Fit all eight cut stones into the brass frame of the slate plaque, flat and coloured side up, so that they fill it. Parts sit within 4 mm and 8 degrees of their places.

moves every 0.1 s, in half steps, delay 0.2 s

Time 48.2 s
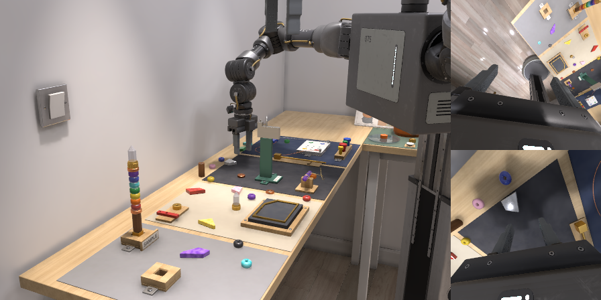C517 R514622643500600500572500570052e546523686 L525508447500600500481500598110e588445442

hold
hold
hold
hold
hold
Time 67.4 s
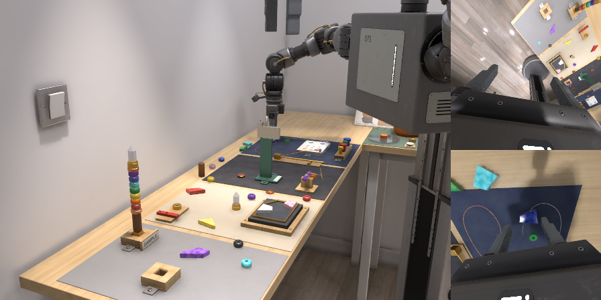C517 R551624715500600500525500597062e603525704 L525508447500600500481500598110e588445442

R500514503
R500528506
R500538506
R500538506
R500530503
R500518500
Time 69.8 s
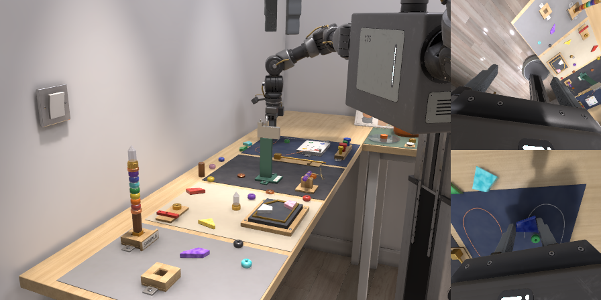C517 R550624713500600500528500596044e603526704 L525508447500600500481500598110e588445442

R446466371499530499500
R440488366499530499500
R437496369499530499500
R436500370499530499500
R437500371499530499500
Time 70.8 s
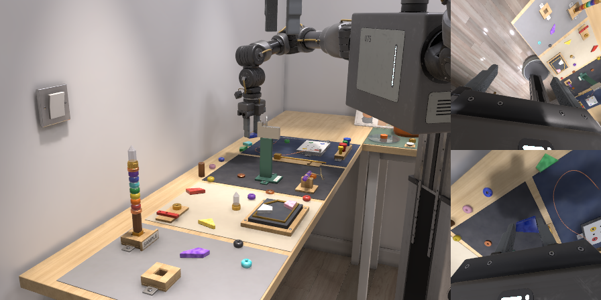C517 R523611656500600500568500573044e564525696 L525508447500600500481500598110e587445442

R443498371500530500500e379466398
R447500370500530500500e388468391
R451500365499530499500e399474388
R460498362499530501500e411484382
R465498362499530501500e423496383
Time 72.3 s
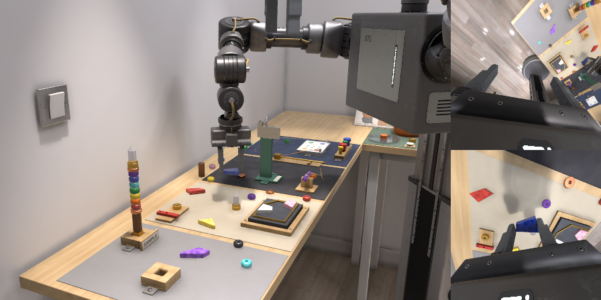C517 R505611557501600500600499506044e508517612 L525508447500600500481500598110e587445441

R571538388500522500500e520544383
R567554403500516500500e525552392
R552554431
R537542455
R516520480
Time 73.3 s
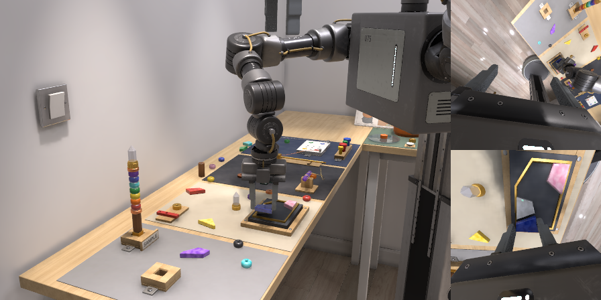C517 R525623522500600500599500485044e514528576 L525508447500600500481500598110e587445441

hold
R501498501
hold
hold
hold
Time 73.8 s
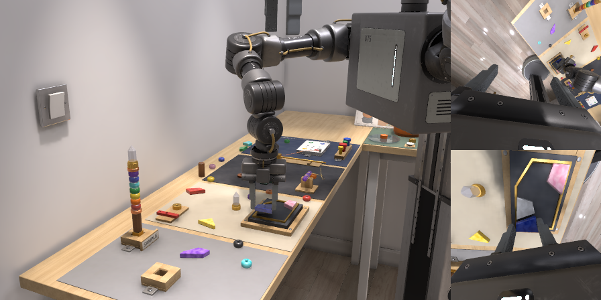C517 R525623522500600500599500485044e514528576 L525508447500600500481500598110e587445441

R501504501
R501510501
R500516503
R499518501
R500516500
R501512499
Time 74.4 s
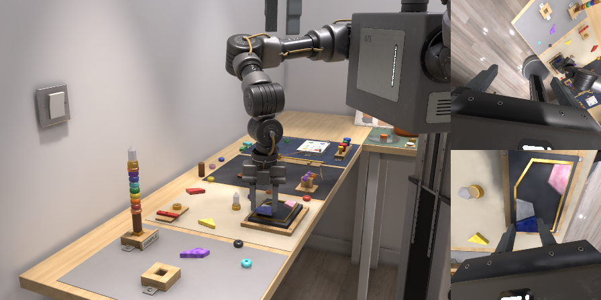C517 R525625523500600500599500485044e514529576 L525508447500600500481500598110e587445441

hold
R500502500500500500510
R500500500500500500506
hold
hold
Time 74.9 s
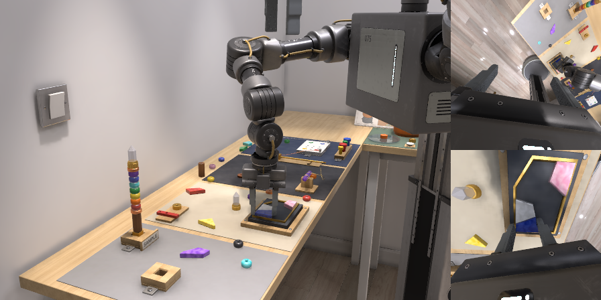C517 R525627523500600500599500485044e514531575 L525508447500600500481500598110e587445441

hold
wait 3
R500488503
R497472503500498500500
R488446513500486500500
R474430528500468500493
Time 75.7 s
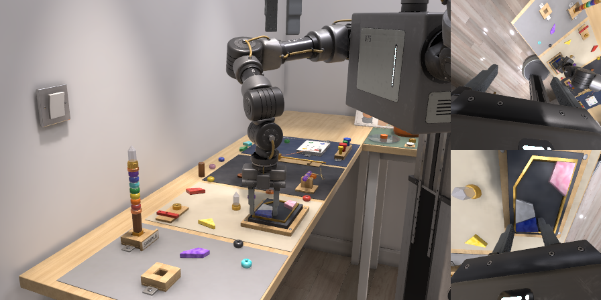C517 R525627523500600500599500485050e514530576 L525508447500600500481500598110e587445441

R448430552500442500500e479426560
R426444575500420500500e481428575
R410468594500406500500e482440588
R402486600500402500500
R401498602500402500500
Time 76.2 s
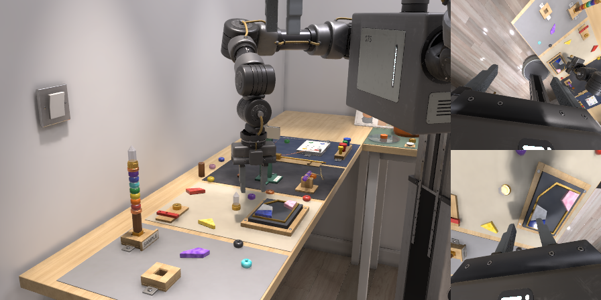C517 R517613531500600500598500520043e510517586 L525508447500600500481500598110e587445442

R401500602500402500500
R401510602500402500500
R401522602500402500500
R405544594500404500500e496532548
R413560586499408501500e495558540
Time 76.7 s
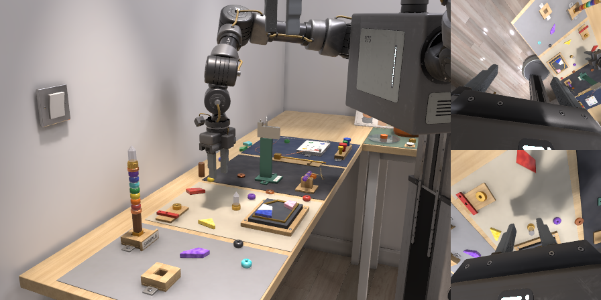C517 R493611556500600500553500585043e508509606 L525508447500600500481500598110e587445442

R438560565500428503500e497564533
R460542542500450503500e499540516
R482520519501474501500e497522506
Re499506499
R503502497
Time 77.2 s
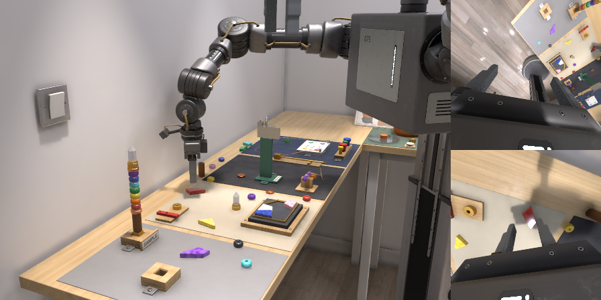C517 R475623575500600500490500599043e508519615 L524508447500600500481500598110e587445442

hold
hold
hold
R500514500
R500526500
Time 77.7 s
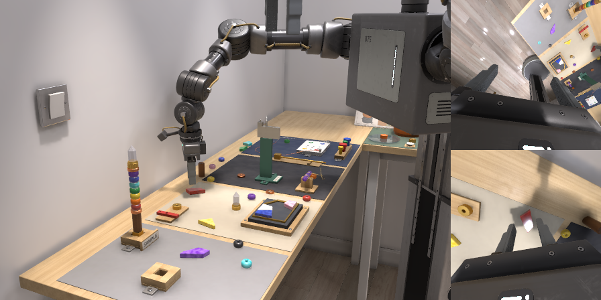C517 R474624575500600500485500599043e508520615 L525508447500600500481500598110e587445442

R500538500
R500538500
R500532500
R501520501
R500508500
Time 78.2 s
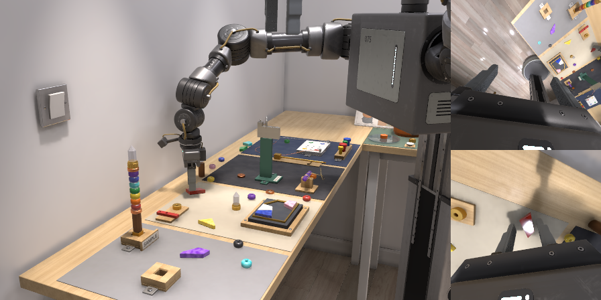C517 R474630575500600500485500599043e508525613 L525508447500600500481500598110e587445442

hold
hold
R500500500500500500480
hold
hold
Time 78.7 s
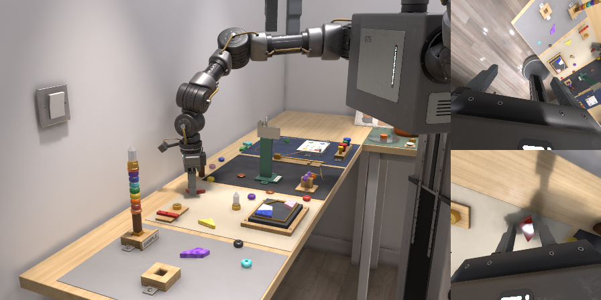C517 R474633575500600500485500599043e508527613 L525508447500600500481500598110e587445442

hold
hold
R500500500500500500495
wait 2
R500488500
R503472500500496500500
R518446498500482500500
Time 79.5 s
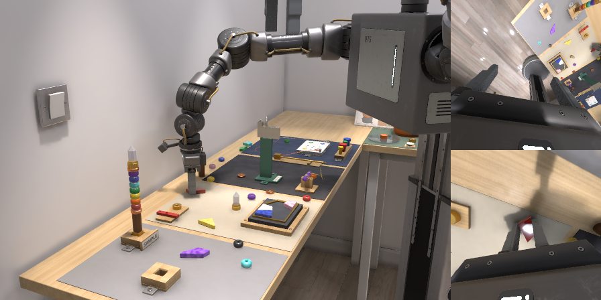C517 R474633575500600500485500599026e508527613 L525508447500600500481500598110e587445442

R542428496500462500500
R576430490500432500500
R607446483500406500500e506446531
R631472470501390499500
R636488455500386497500
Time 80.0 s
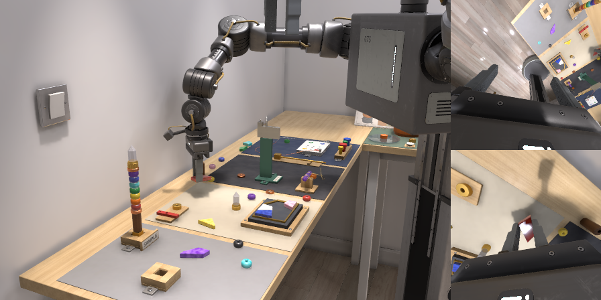C517 R481621574499600500463499593026e508516618 L524508447500600500481500598110e587445442

R634498440503386497500
R628500426501384499500
R616500409501386499500
R609500397500386497500e512492368
R595500386501388499500
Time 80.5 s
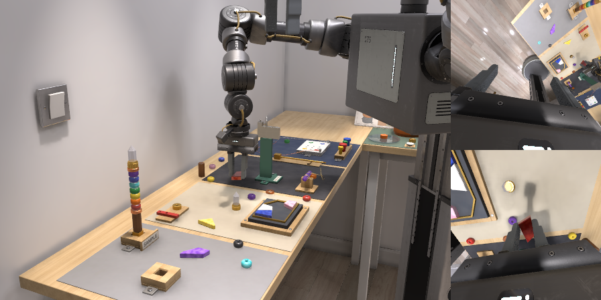C517 R512617563499600501403499525026e508510610 L525508447500600500481500598110e587445442

R582502379500394500500
R566512378500416500500
R551522388500444500500e535532393
R535528414499472499500e526546426
R518528443499490499500e516546457
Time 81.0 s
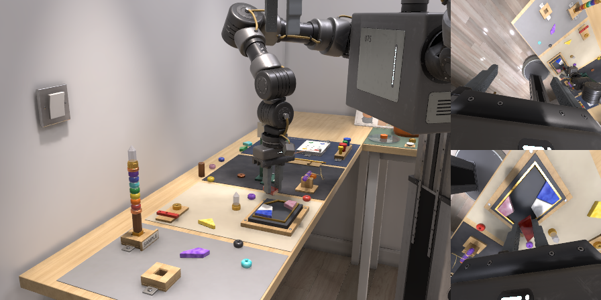C517 R534618536499600501420500440026e514509577 L525508447500600500481500598110e587445441

R506518473e508528480
R503508491500500500500e503516494
hold
hold
hold
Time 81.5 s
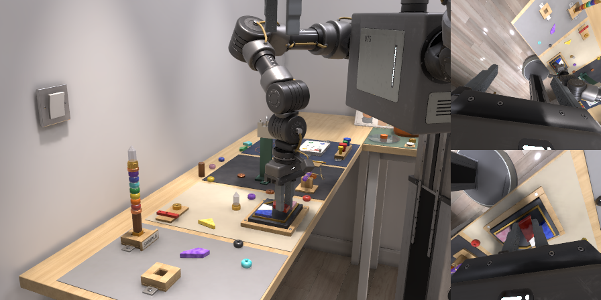C517 R539623522500600501428500431026e518517566 L524508447500600500481500598110e587445442

R499506501
R499512501497500500500
R499516501
R500518500e496522504
R500516500e496530504
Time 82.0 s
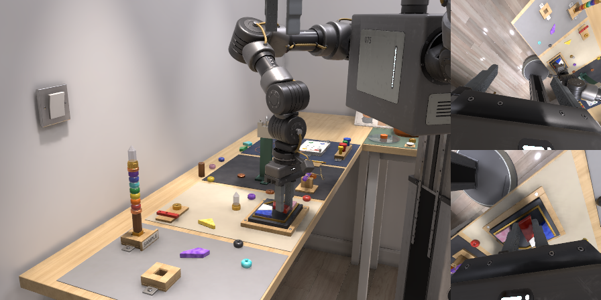C517 R539624522500600500428500430026e517518567 L525508447500600500481500598110e587445442

R500512500e496528507
hold
R500502500500500500510
R500500500500500500506
hold
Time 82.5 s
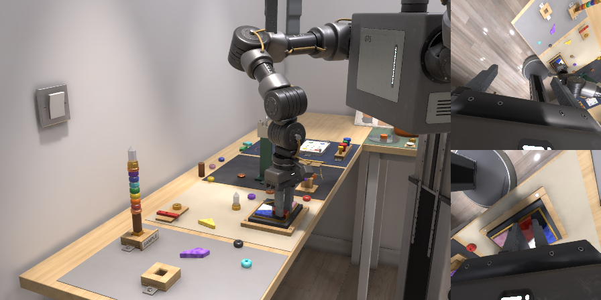C517 R539627523500600500428500431026e517524568 L525508447500600500481500598110e587445442

hold
hold
hold
hold
hold
R501486501
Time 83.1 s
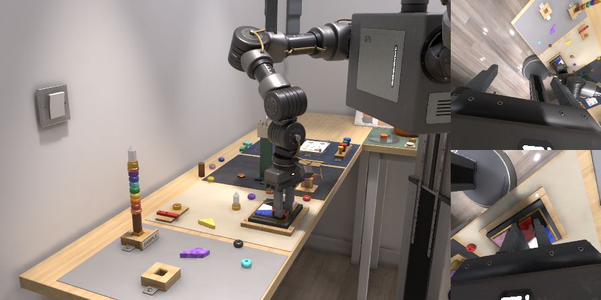C517 R538627523500600500428500431032e517524568 L525508447500600500481500598110e587445442

R500472503
R491446516500506500500
R480430533500512500520
R459428563499522501500
R446444592497528503500
R434468613497532503500
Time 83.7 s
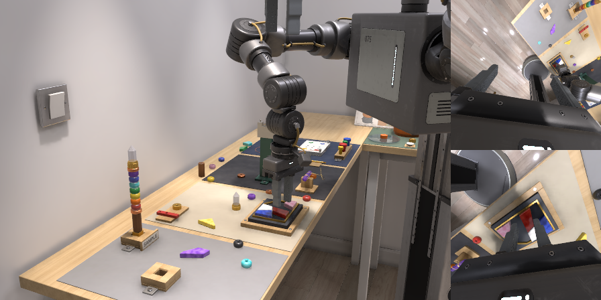C517 R537618525499600500426499433038e515517572 L525508447500600500481500598110e587445442

R432488623497534503500
R431498628497534503500
R435500629496534502500e494494643
R438500629496534502500
R444500632496534502500
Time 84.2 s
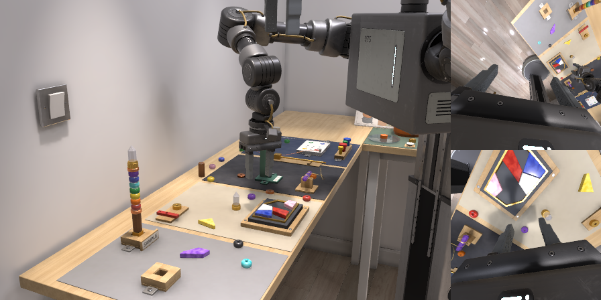C517 R522611551497600498411496455052e508510603 L524508447500600500481500598110e587445442

R447500634497536503500
R450500634497534503500
R455500637496534502500e549500637
R460500638496534502500e559500636
R468500638496534502500e568510631
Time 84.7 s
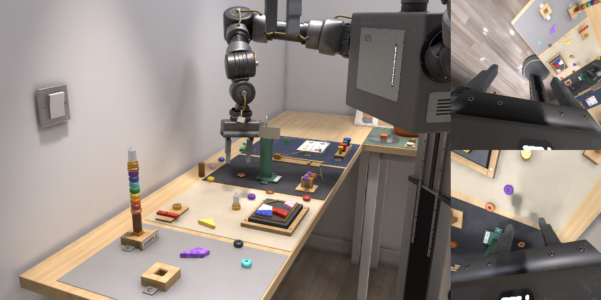C517 R509611583494600495402493482052e513510639 L525508447500600500481500598110e587445441

R472500639496534502500e580526631
R480500643496534502500
R487498645496534502500
R495498644496536502500
R504500641494536500500
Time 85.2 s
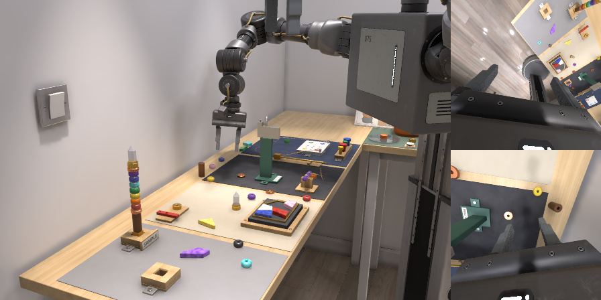C517 R501611617491599493401492511052e531514671 L525508447500600500481500598110e587445442

R512500641494534500500
R518500641494534500500
R525500639496534502500
R533500639494534500500
R543500638494534500500
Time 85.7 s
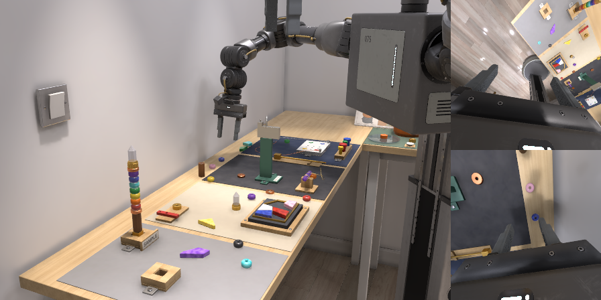C517 R503611652489599491408493539052e555518691 L525508447500600500481500598110e587445442

R550500633494534500500
R556510630494534500500
R560524626494534500500
R564548619493534499500
R561562602494530500500
